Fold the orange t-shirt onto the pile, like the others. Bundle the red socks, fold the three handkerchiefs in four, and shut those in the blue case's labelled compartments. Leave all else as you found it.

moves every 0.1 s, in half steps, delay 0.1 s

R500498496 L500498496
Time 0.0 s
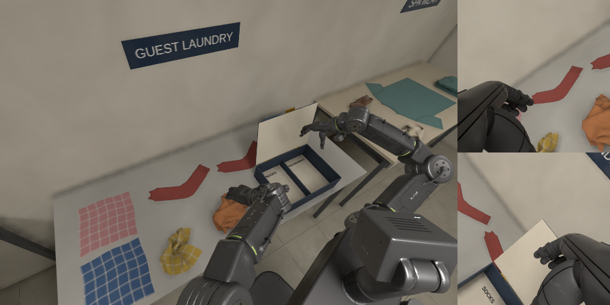C550 R596656401500600500429500570081t513490603i518589604m503590605r489590602l476588586e676635352 L521664333500600500571500430081t513510603i518411604m503410605r489410602l476412586e501598253

B502500495
B509501481
B517502462
L496502502 B523503447
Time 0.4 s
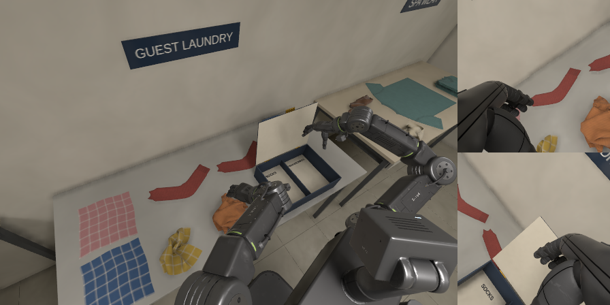C550 R600655401500600500431500573081t513490603i518589604m503590605r489590602l476588586e677635351 L523664336500600500569500427081t513510603i518411604m503410605r489410602l476412586e500598255

B527503439
B528503437
B525503443
B519503456
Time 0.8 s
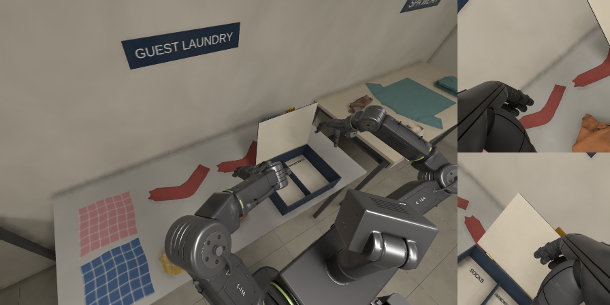C550 R615656407500600500445500583081t513490603i518589604m503590605r489590602l476588586e683635343 L528665355500600499555499417081t513510603i518411604m503410605r489410602l476412586e492598278

B512502473
hold
hold
hold
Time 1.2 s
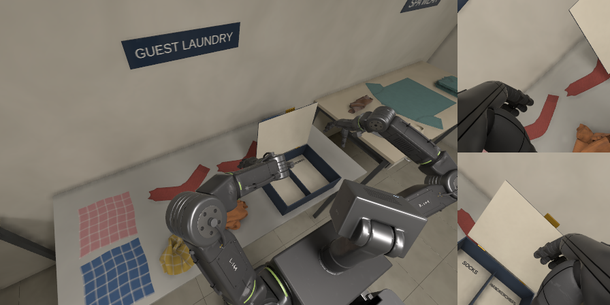C550 R622655407500600500451500587081t513490603i518589604m503590605r489590602l476588586e686635337 L531664361500600500549500413081t513510603i518411604m503410605r489410602l476412586e490598290

hold
hold
hold
hold
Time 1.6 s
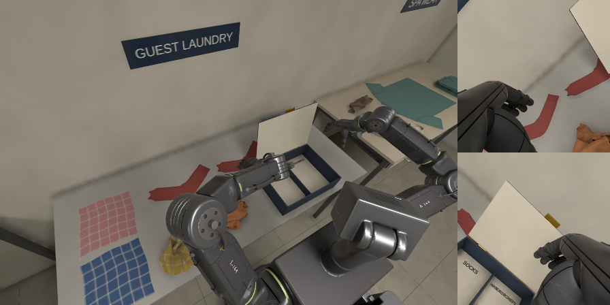C550 R622656407500600500451500587081t513490603i518589604m503590605r489590602l476588586e685635338 L531665362500600500549500413081t513510603i518411604m503410605r489410602l476412586e490598290

hold
hold
hold
hold
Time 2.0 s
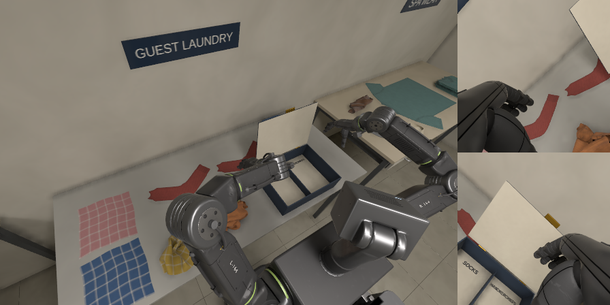C550 R622655407500600500451500587081t513490603i518589604m503590605r489590602l476588586e686635338 L531664361500600500549500413081t513510603i518411604m503410605r489410602l476412586e490598290

hold
R489500519502500501500t500505501i500495501m500495500r500495500l500497502e488480509
R478502543t500510501i500490501m500489500r500489500l500492504e478470526
R464504567505500503500t500511501i500488501m500488500r500488500l500491504e466468547
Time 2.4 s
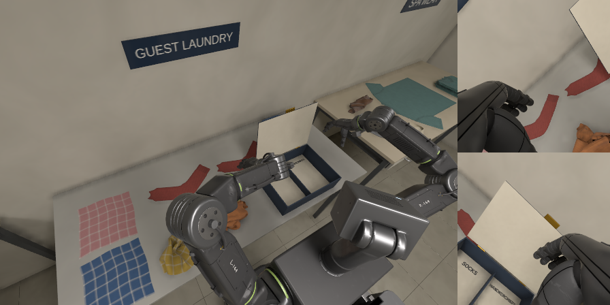C550 R621656409500600500451500587081t513492604i518586605m503587605r490587602l476586587e685634338 L531664361500600500549500413081t513510603i518411604m503410605r489410602l476412586e490598290

R456504583507502504500t500513500i500488500m500488500r500488500l501491504e459474559
R452506595509502505500t500512500i500489500m500488500r500488500l501493502e449472563
R449506600509502505500t500512500i500489500m500488500r500488500l500490502
R447506603509500505500t500502500i500499500m500498500r500494500l500493501
